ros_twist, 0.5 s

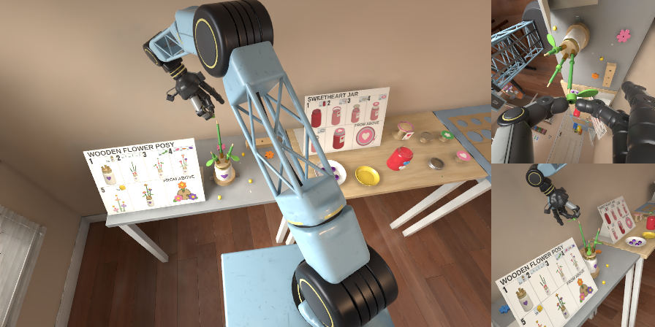R 716 231 334, -32 -51 -80, 95 -14 -29, 10, tips 0 -20 158, 30 95 176, 0 13 161, -30 95 176. Base. Camera 12 194 980, 57 -8 -82, -13 -99 0

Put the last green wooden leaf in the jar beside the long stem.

twist: {linear: {x: -0.021, y: -0.027, z: 0.000}, angular: {x: -0.26, y: -0.14, z: -0.29}}
gripper: {position: 0.000}
thumb: {thumb_x: 0.000, thumb_y: 0.000, thumb_z: 0.000}
index: {index_x: 0.000, index_y: 0.000, index_z: 0.000}
middle: {middle_x: 0.000, middle_y: 0.000, middle_z: 0.000}
ring: {ring_x: 0.000, ring_y: 0.000, ring_z: 0.000}
cmd_vel: {linear: {x: 0.000, y: 0.000}, angular: {z: 0.000}}
